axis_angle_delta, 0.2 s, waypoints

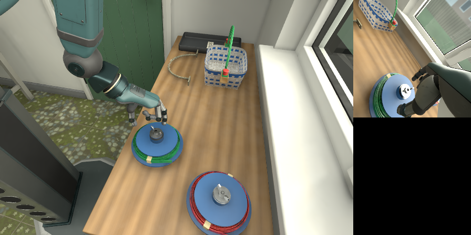R 431 -62 130, 2 -9 -100, 100 -8 3, 48, tips 15 4 124, 15 90 125, 7 43 74. Camera 471 -427 552, 8 66 -75, 99 -10 1

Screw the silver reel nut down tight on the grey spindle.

position: -0.4 0.4 0.3; rotation: 0.60 0.12 -0.79 6.3; thumb: 0.1 0.0 0.1; index: 0.0 0.0 0.0; middle: 0.0 0.0 0.0
